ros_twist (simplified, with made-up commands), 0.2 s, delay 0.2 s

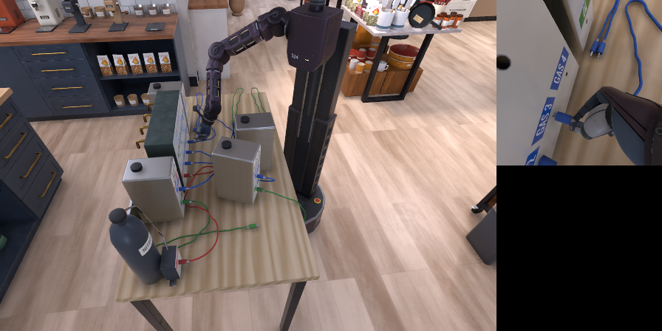R 511 -335 931, 85 5 -53, -45 -46 -77, 0, tips 12 32 104, 13 47 106, 5 37 54, -8 35 48, -18 34 43. Base. Camera 1166 546 1830, -54 -44 -71, -63 78 0

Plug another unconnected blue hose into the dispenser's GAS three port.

twist: {linear: {x: 0.011, y: -0.011, z: 0.005}, angular: {x: 0.00, y: 0.00, z: 0.00}}
gripper: {position: 0.001}
thumb: {thumb_x: 0.000, thumb_y: 0.000, thumb_z: 0.000}
index: {index_x: 0.000, index_y: 0.000, index_z: 0.000}
middle: {middle_x: 0.000, middle_y: 0.000, middle_z: 0.000}
ring: {ring_x: -0.003, ring_y: 0.005, ring_z: -0.006}
little: {little_x: 0.000, little_y: 0.000, little_z: 0.000}
cmd_vel: {linear: {x: 0.000, y: 0.000}, angular: {z: 0.00}}
